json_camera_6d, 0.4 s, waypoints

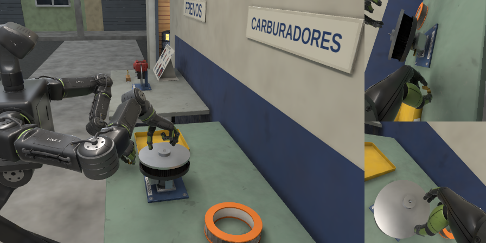R -76 84 1138, -1 92 39, 89 -17 43, 72, tips 15 3 124, 24 90 125, 6 90 125, -10 40 66, -21 39 60. L -238 182 1376, 22 69 69, -89 -14 42, 12, tips 15 -28 124, 15 -66 125, 7 -44 67, -10 -41 60, -22 -40 54. Base. Camera 747, 1 -92 -39
{"right": {"position": [-0.076, 0.084, 1.138], "rotation": [-0.458, -0.354, 0.815, 0.889, -0.170, 0.426], "gripper": 0.072, "thumb": [0.015, 0.003, 0.124], "index": [0.024, 0.090, 0.125], "middle": [0.006, 0.090, 0.125], "ring": [-0.010, 0.040, 0.066], "little": [-0.021, 0.039, 0.060]}, "left": {"position": [-0.238, 0.182, 1.376], "rotation": [-0.393, 0.707, -0.588, -0.894, -0.143, 0.425], "gripper": 0.012, "thumb": [0.015, -0.028, 0.124], "index": [0.015, -0.066, 0.125], "middle": [0.007, -0.044, 0.067], "ring": [-0.010, -0.041, 0.060], "little": [-0.022, -0.040, 0.054]}, "base": [0.000, 0.000, 0.000]}

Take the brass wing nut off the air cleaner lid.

{"right": {"position": [-0.076, 0.084, 1.138], "rotation": [-0.458, -0.353, 0.816, 0.889, -0.169, 0.426], "gripper": 0.072, "thumb": [0.015, 0.003, 0.124], "index": [0.024, 0.090, 0.125], "middle": [0.006, 0.090, 0.125], "ring": [-0.010, 0.041, 0.066], "little": [-0.021, 0.039, 0.060]}, "left": {"position": [-0.240, 0.188, 1.374], "rotation": [-0.491, 0.800, -0.345, -0.771, -0.215, 0.599], "gripper": 0.000, "thumb": [0.015, -0.033, 0.123], "index": [0.016, -0.062, 0.124], "middle": [0.007, -0.044, 0.067], "ring": [-0.010, -0.041, 0.060], "little": [-0.021, -0.040, 0.054]}, "base": [0.000, 0.000, 0.000]}
